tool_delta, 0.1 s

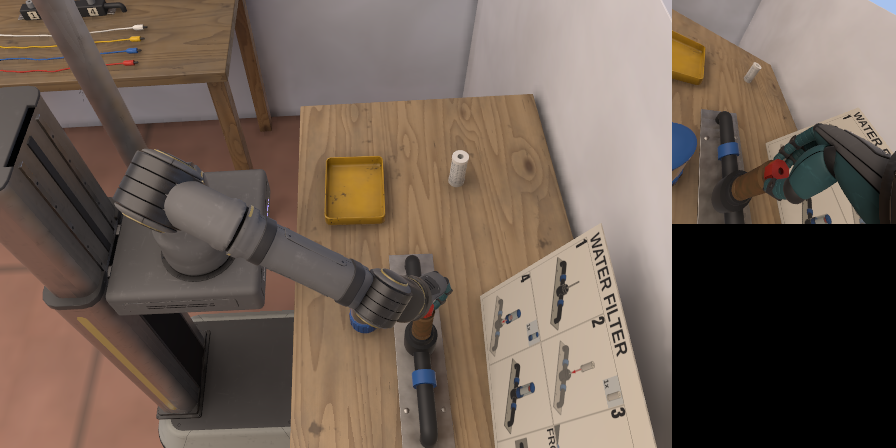R 91 880 418, 0 100 0, 78 0 62, 20, tips 13 21 105, 18 54 106, 3 54 105. Base. Camera 1053, -5 83 55, 100 6 0

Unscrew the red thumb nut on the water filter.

R500499500500500499485t502521493i498483494m501490497
